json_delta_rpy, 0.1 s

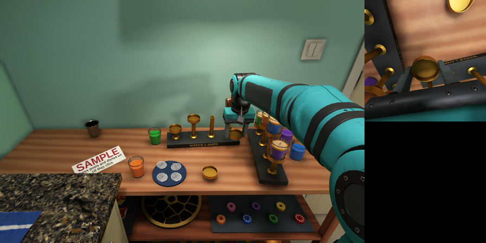R 725 -19 114, 9 0 -100, 5 100 0, 59. Base. Camera 46 242 609, 85 -5 -53, -8 -100 -2

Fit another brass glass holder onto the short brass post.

{"arm": {"position": {"x": 20.2, "y": -1.8, "z": 7.7}, "rotation": {"roll": 0.0, "pitch": 0.1, "yaw": 0.4}, "grip": 0.41}}
